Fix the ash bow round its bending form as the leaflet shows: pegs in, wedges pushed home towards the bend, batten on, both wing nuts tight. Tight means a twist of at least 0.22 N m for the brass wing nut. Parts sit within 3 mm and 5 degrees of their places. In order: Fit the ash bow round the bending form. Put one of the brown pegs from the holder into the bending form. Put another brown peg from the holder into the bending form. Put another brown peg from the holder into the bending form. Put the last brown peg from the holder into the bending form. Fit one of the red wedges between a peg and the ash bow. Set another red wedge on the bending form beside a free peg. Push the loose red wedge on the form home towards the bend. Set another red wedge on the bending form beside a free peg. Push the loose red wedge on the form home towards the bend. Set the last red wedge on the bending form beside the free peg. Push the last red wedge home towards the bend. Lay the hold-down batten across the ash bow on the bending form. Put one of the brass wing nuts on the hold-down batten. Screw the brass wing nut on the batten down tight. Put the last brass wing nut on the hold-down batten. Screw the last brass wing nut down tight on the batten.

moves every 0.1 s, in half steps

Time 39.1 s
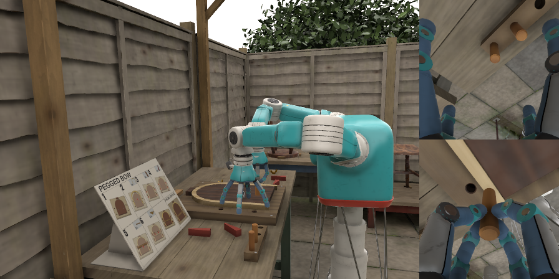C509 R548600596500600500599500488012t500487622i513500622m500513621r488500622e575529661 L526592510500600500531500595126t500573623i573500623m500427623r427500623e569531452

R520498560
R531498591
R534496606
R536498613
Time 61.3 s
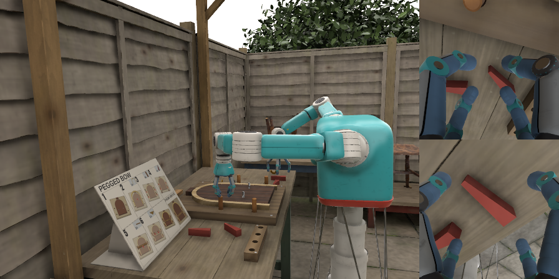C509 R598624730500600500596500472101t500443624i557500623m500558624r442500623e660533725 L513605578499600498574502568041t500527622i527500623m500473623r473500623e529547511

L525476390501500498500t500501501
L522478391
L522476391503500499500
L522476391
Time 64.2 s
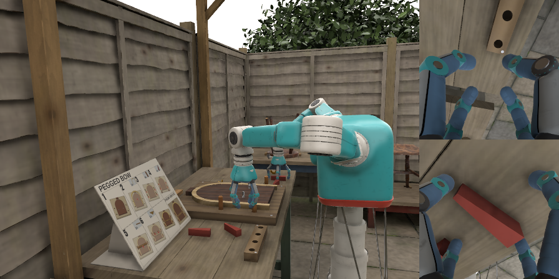C509 R598634729500600500596500473087t500451624i560500624m500552624r442500623e655536726 L526592511500600499574500568042t500528623i527500623m500472623r472500623e568531452

Ri520500494m500486500
Rt500508499i520500492m500489499
Rt500513498i517500492m500485498
Ri513500493
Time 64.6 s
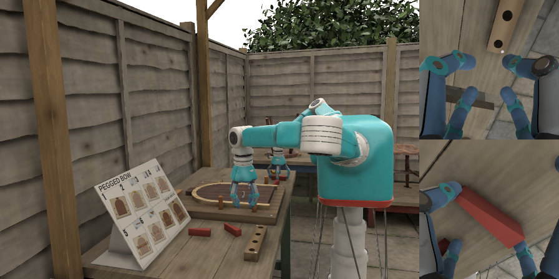C509 R598634729500600500596500473080t500455623i583500615m500549623r442500623e655536726 L526592511500600499574500568042t500528623i527500623m500472623r472500623e568531452

Ri510500495
Ri507500496
Ri506500496m500484498
Ri506500496
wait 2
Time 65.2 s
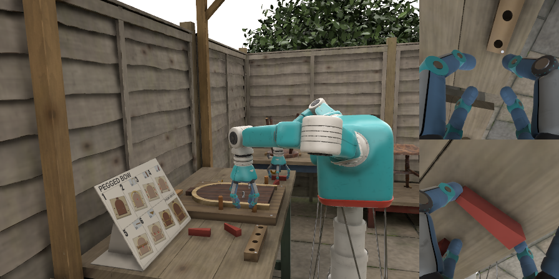C509 R598634729500600500596500473080t500456623i594500609m500549623r442500623e655536726 L526592511500600499574500568042t500528623i527500623m500472623r472500623e568531452

R503466499
R503434499
R503406499
R501392498498498499500
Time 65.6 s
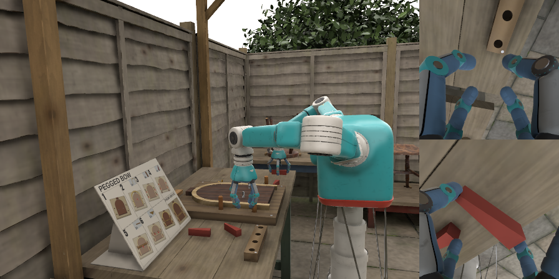C509 R598622729500600501596500473080t500456623i595500609m500549623r442500623e661532724 L526592511500600499574500568042t500528623i527500623m500472623r472500623e568531452

R501386498
R494394492
R469424466
R440460440
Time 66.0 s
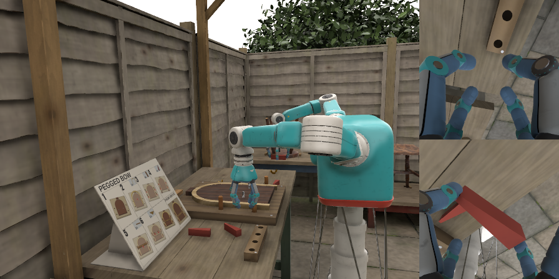C509 R595602726500600500597500474080t500456623i595500609m500549623r442500623e665529723 L526592511500600499574501568042t500528623i527500623m500472623r472500623e568531453

R424486424500498500500
R422494419
R424496419e409496501
R424498419e403494494
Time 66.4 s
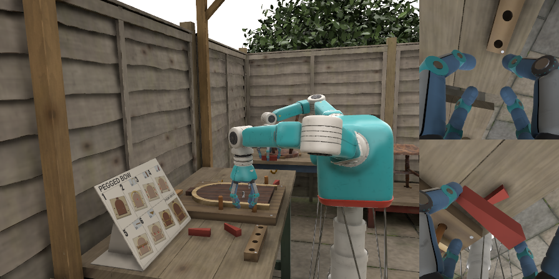C509 R579600710500600500597500475080t500456623i595500609m500549623r442500623e648529724 L526592511500600499574501568042t500528623i527500623m500472623r472500623e568531452

R421498421e401496488
R422498419
R424496419500498500500
R424496419
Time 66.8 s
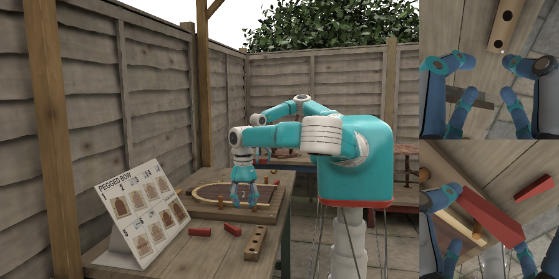C509 R562600693500600500597500475080t500456623i595500609m500549623r442500623e626529720 L526592511500600499574500568042t500528623i527500623m500472623r472500623e568531452

R424498419
R425502422
R438524435
R455552453
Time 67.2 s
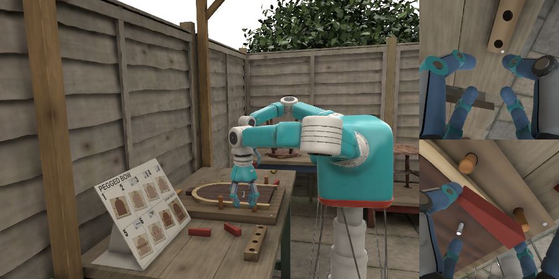C509 R546602677500600500597500476080t500456623i595500609m500549623r442500623e607531712 L526592511500600499574500568042t500528623i527500623m500472623r472500623e568531452

R477572475e460532480
R492574491499498502500
R501546498
R504516501
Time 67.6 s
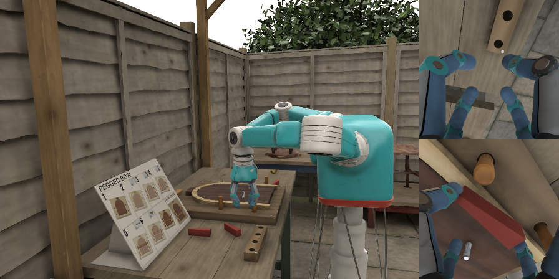C509 R543616674500600500597500477080t500456623i595500609m500549623r442500623e601538709 L526592511500600499574500568042t500528623i527500623m500472623r472500623e568531452

hold
hold
hold
hold
Ri503500497r495500500
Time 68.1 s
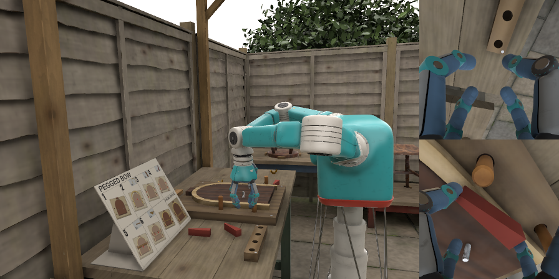C509 R543617674500600500597500477080t500456623i595500609m500549623r442500623e601538709 L526592511500600499574500568042t500528623i527500623m500472623r472500623e568531452

Rr485500496
Rr480500493
Rr480500492
Rr484500493
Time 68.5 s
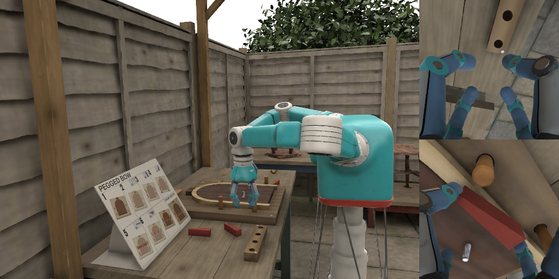C509 R543616674500600500597500477080t500456623i595500609m500549623r422500617e601538709 L526592511500600499574500568042t500528623i527500623m500472623r472500623e568531452

Rr489500495
Rr492500496
Rr493500496
Rr494500497
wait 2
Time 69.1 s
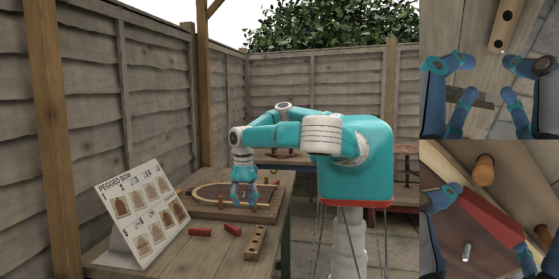C509 R543616674500600500597500477080t500456623i595500609m500549623r410500612e601538709 L526592511500600499574500568042t500528623i527500623m500472623r472500623e568531452

R502506507503500499500
R503514516504502499500
R506516515
R503512510
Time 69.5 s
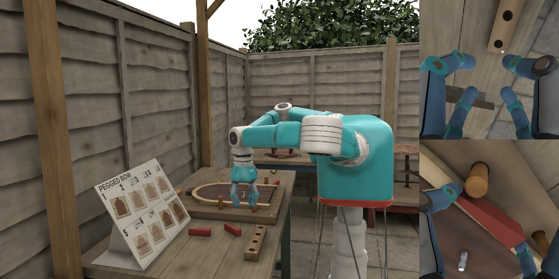C509 R544619676500600502597500476080t500456623i595500609m500549623r409500611e601539709 L526592511500600499574500568042t500528623i527500623m500472623r472500623e568531452

R503512503
R502514501
R502518501
R500522500
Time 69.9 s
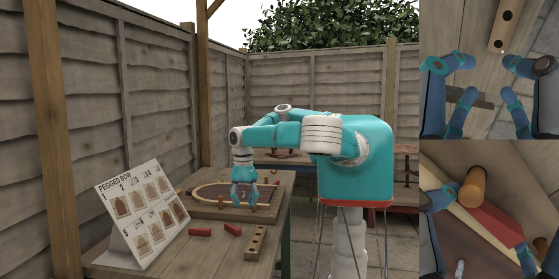C509 R544623677500600502597500476080t500456623i595500609m500549623r409500611e601541710 L526592511500600499574500568042t500528623i527500623m500472623r472500623e568531452

R500520500
R501512498
R503504499
hold
